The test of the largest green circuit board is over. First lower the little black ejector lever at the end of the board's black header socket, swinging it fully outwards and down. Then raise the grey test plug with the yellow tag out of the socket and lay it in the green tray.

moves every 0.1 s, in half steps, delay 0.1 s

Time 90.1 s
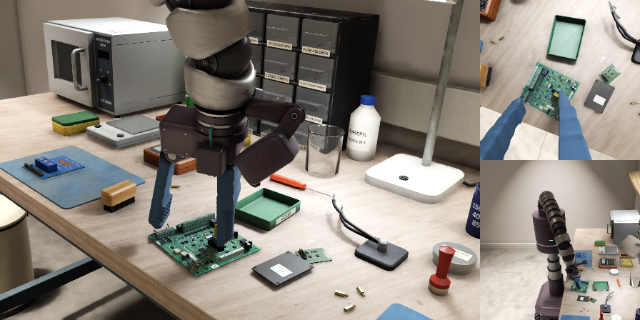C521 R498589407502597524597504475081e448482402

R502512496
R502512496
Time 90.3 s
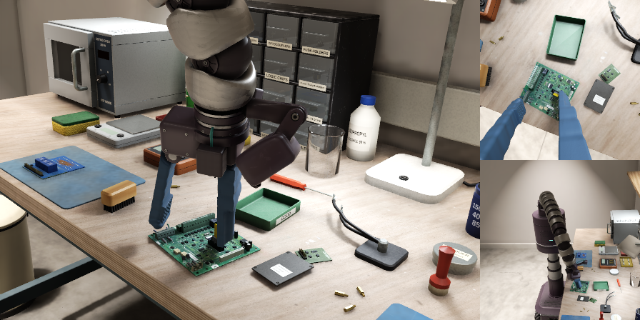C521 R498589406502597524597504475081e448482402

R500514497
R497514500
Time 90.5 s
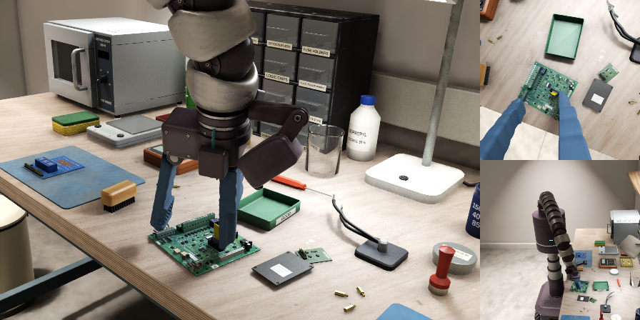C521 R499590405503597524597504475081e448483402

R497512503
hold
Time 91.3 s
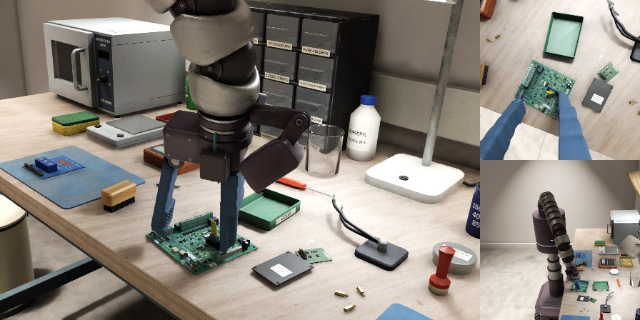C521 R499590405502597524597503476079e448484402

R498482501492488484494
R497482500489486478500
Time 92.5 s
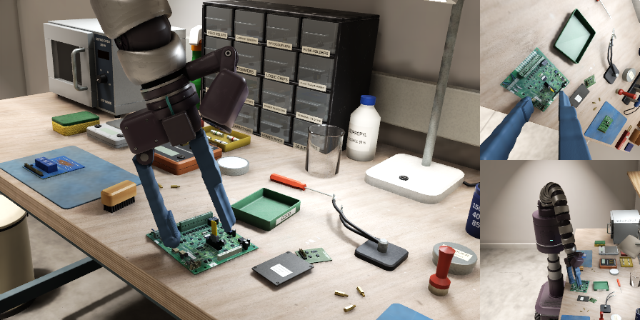C521 R499585405540591492591461512063e440461419

R499492506466490494495
R497494503465490495500
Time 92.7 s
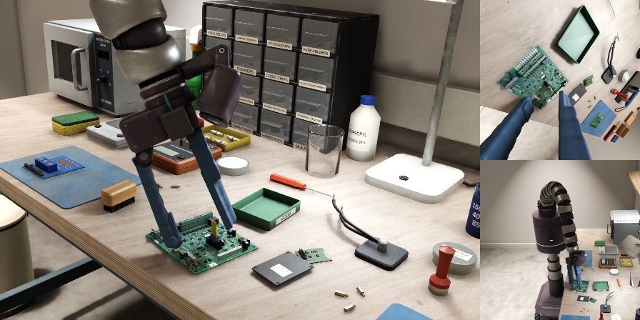C521 R499584406544588483589460520060e440461425

R496496501459488495500
R497496503462488498500
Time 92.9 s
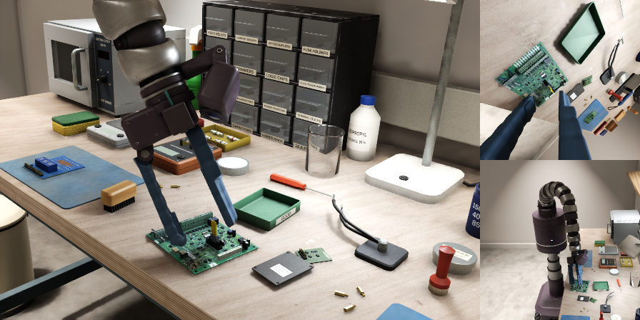C521 R500584406546585474587461529058e439463436

R497496503464490501495
R497498503464490501500
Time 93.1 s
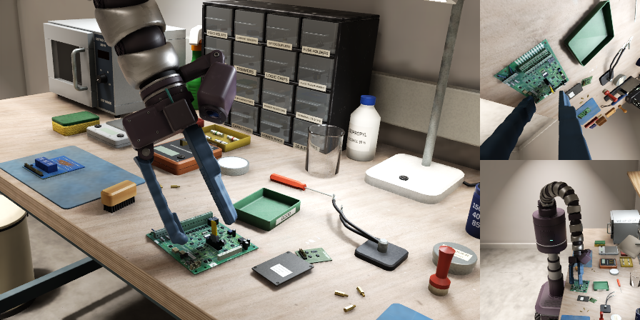C521 R500584406548580465586466538055e440466443

R497500505463488502497
R495500507463488505500
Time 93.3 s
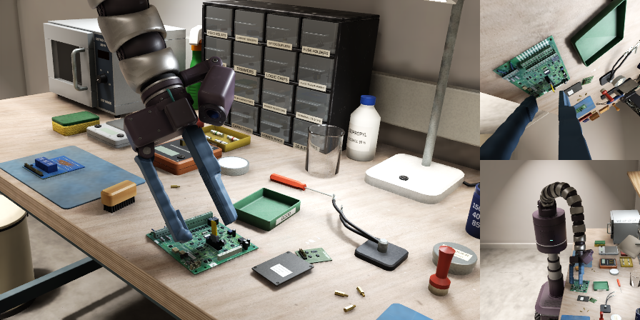C521 R500583406549575456584472546050e441468449

R497500505465490505497
R499500506465488505500
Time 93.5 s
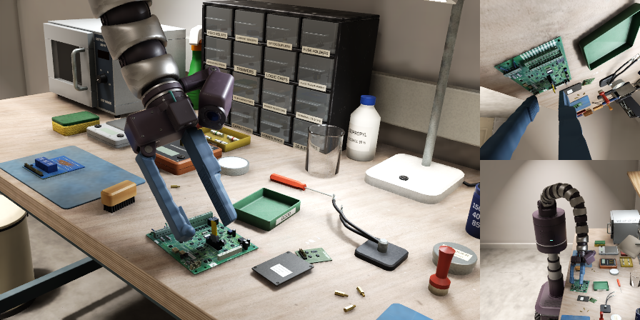C521 R500584406549570449582481553047e441472454

R501500507465486505500
R499500506474490503500
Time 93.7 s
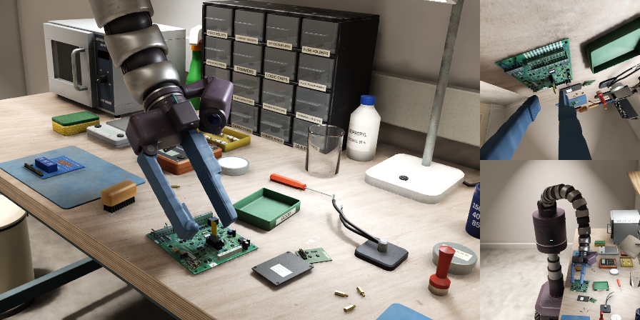C521 R500583407551564443580491560047e442476459

R495500504488498502500
hold
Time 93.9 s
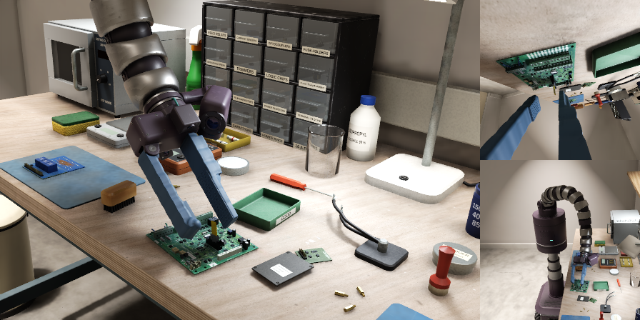C521 R500584407551561439578497562047e442480463

hold
hold
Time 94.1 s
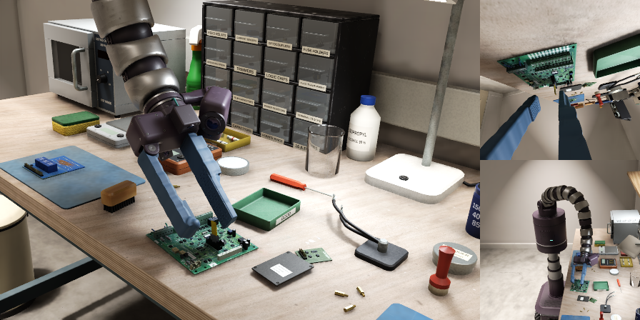C521 R500584407551560439578497562047e442480463

hold
R496506495500500500476
R494516492500500500468
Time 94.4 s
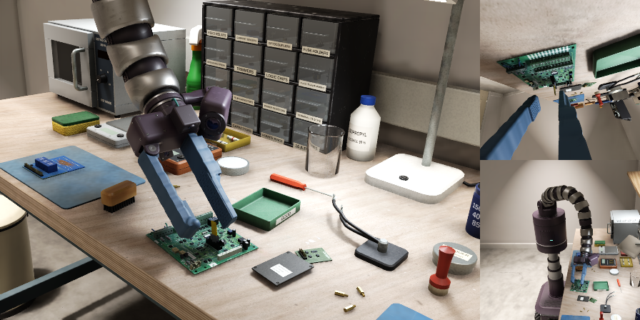C521 R500584407551560439578497562047e442480464

R494510492
R495500497
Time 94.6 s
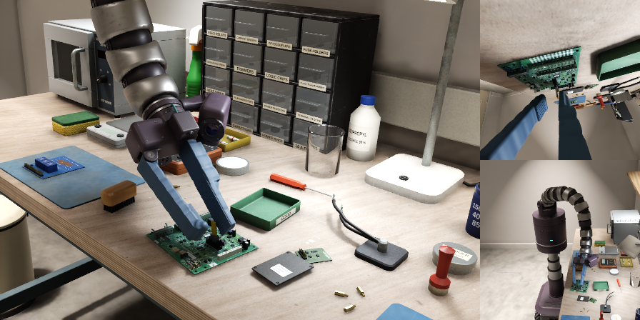C521 R499587406551560438578497562020e442482463

R495496497
hold
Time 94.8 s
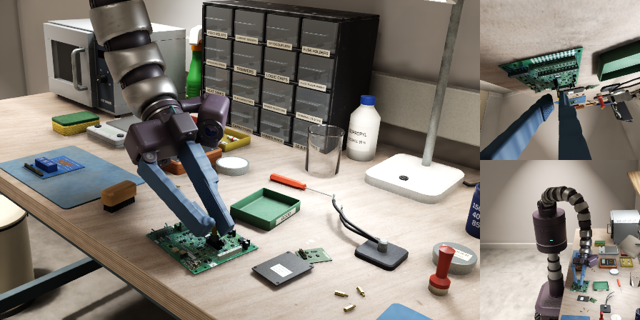C521 R499587406551560439578497562015e442483462

hold
R497496500502500499485
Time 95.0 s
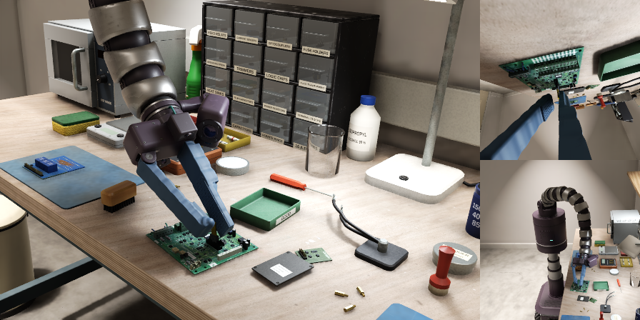C521 R499587406551560439578497562015e442483462

hold
hold
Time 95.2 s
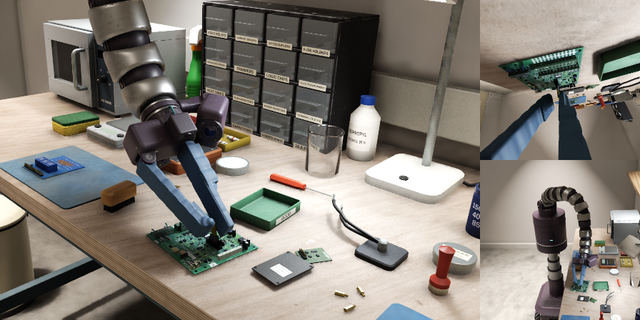C521 R499587406551560439578496562010e442483462

hold
hold
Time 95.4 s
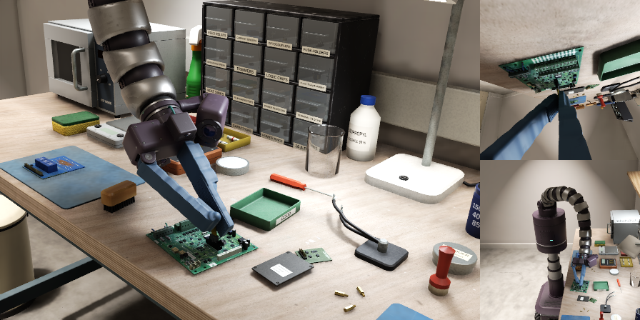C521 R499587406551560439578496562000e442483462

hold
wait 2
R498490501
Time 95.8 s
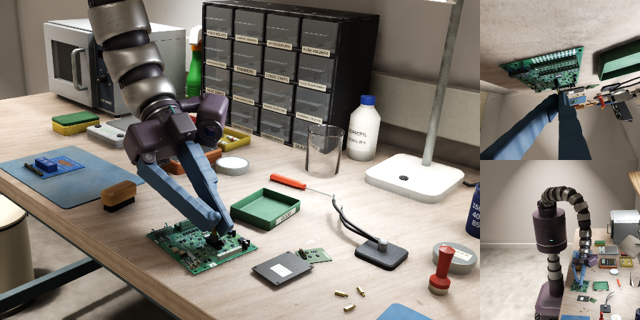C521 R499587406551560439578496562000e442483462

R498482501
R496472501
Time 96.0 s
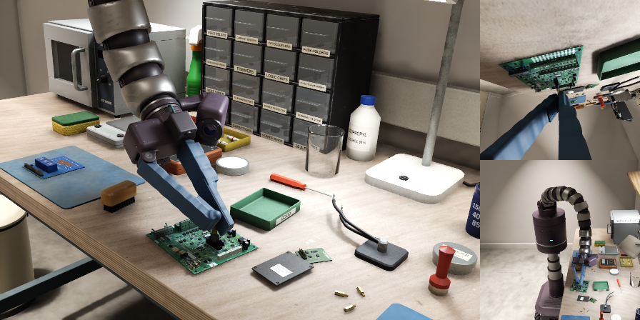C521 R499586406551560439578496562000e442482462

R494466502
R494460502
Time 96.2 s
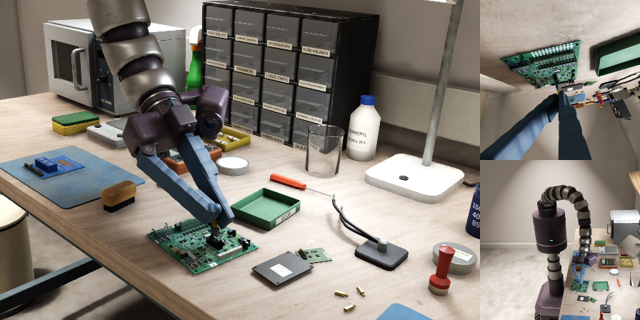C521 R499582406552560439578496562000e442480463

R494462502
R496474501
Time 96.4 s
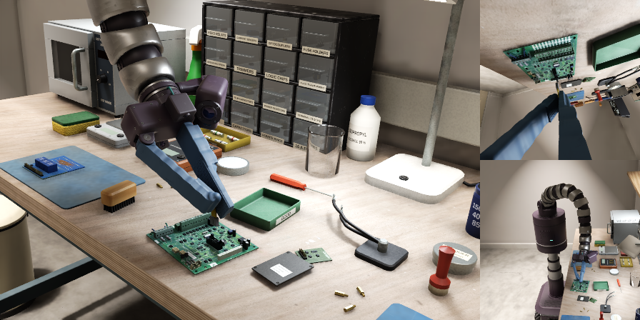C521 R498579407551561439578496562000e441476463

hold
hold
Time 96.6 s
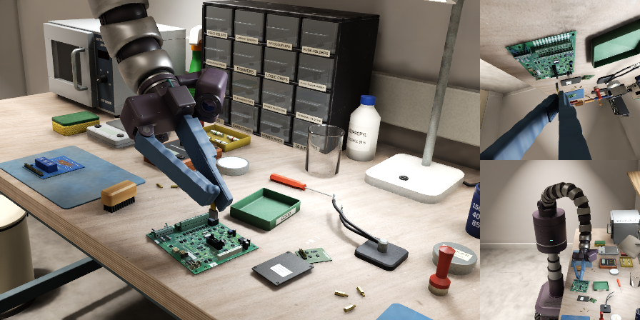C521 R498577407551561439578496562000e440473464

hold
hold
hold
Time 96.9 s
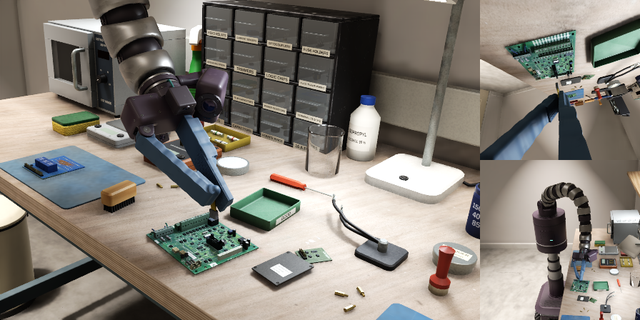C521 R498577407551560439578496562000e440473464

hold
R499494498
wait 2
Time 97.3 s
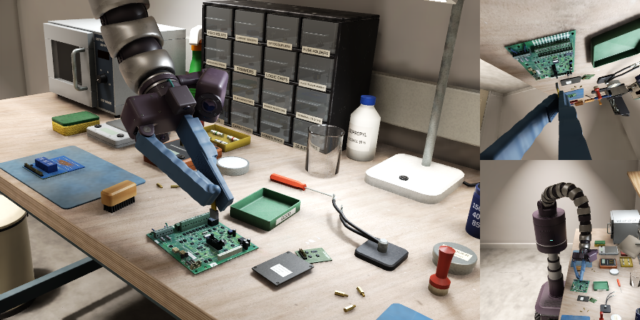C521 R498577407551560439578496562000e440473464

hold
R512482521505490496500
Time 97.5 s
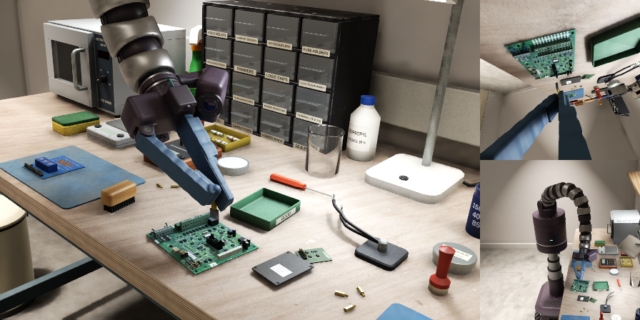C521 R498576406551560439578496562000e440473464

R526470541511480494500
R530470548515474493500
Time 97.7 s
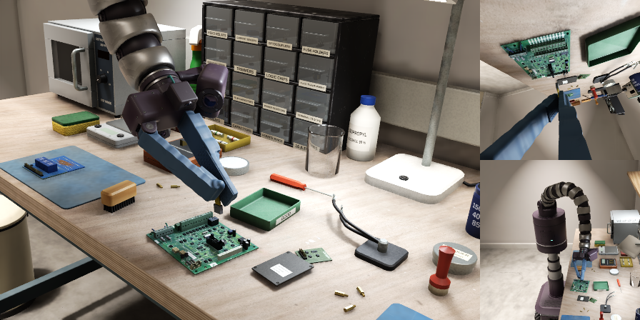C521 R501574410556560443575493566000e440472464

R527482545516472492500
R526488541516470492500
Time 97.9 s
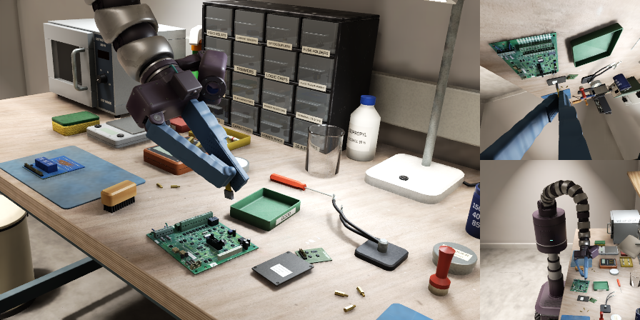C521 R505572415563561452568487572000e437469465

R522494539518470493500
R522500542519470492500
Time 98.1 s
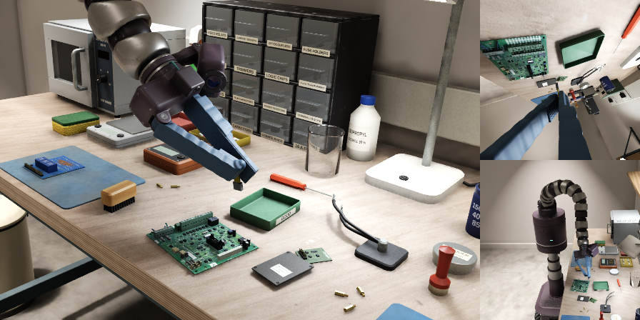C521 R508570419569562463559481579000e434468465

R523506543519470492500e494516455
R527510548519468492500
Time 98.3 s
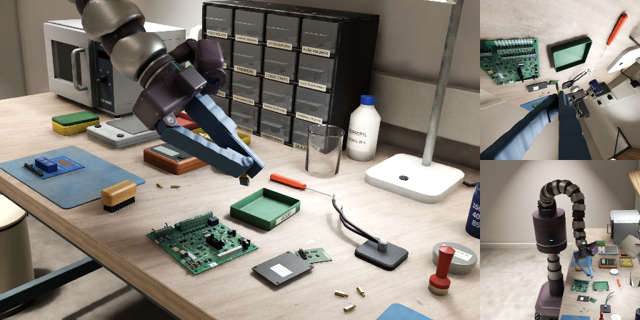C521 R511571424575561475550474583000e432469462

R528514550518468490500
R525522546516472492500
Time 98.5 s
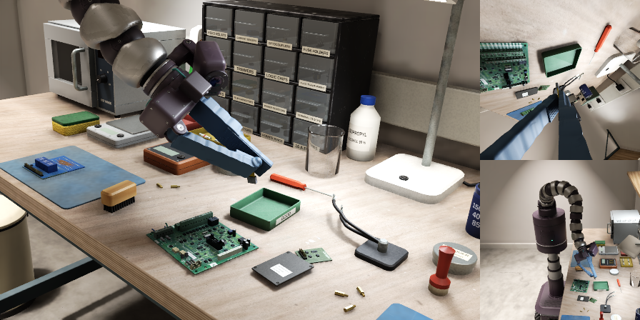C521 R514572429579560487539467586000e432471457

R520526540515476493500
R513512525509484495500
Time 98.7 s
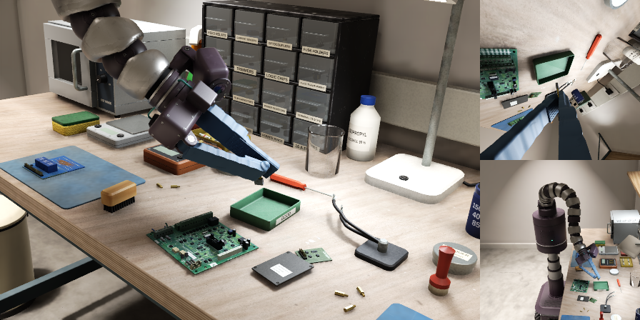C521 R518576435581558500528461588000e434476447

hold
hold
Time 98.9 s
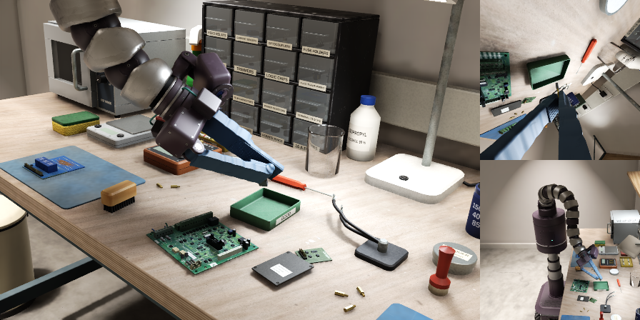C521 R519577436582557503525459588000e434477446

hold
hold
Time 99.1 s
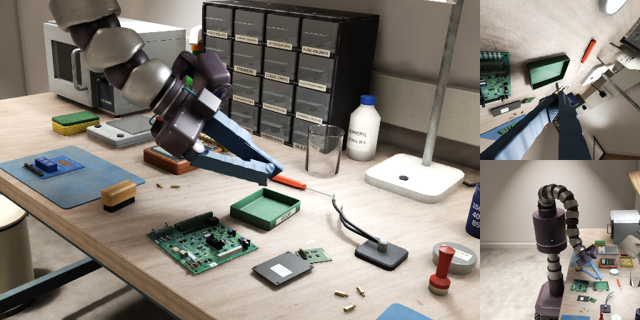C521 R519577436582557503525459588000e434477445

hold
R497498500
R497500500
hold
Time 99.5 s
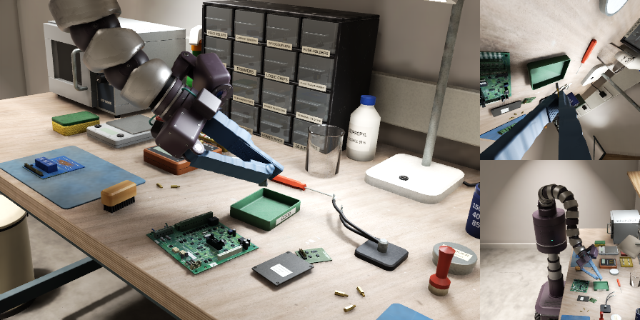C521 R519577436582558503525459588000e434477445

hold
hold
